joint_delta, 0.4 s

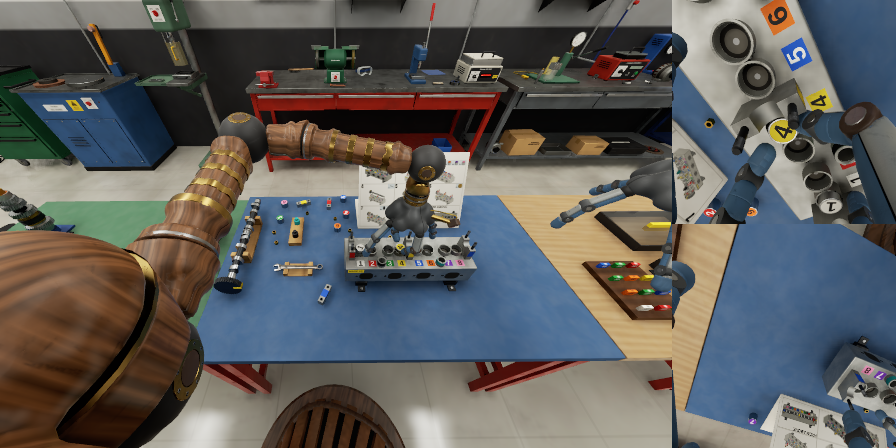R joints 68 101 -79 98 103 -99 -58, 653 -456 302, 0 0 -100, 0 100 0, 195, tips 0 -110 179, 146 0 157, 0 109 179, -146 0 157. L joints 25 95 -94 108 93 -84 120, 602 -10 138, 0 0 -100, -79 -61 0, 29, tips 0 25 179, 116 0 177, 1 -24 179, -117 0 176. Torso joints 265. Base. Head 20 46. Camera 113 25 691, 65 24 -72, 35 -94 0

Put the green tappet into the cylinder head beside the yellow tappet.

R500499498502498502502500t500500500i500500500r500500500 L552526537513536475438513t500506500i523500486m500494500r479500488 T503 B500500500
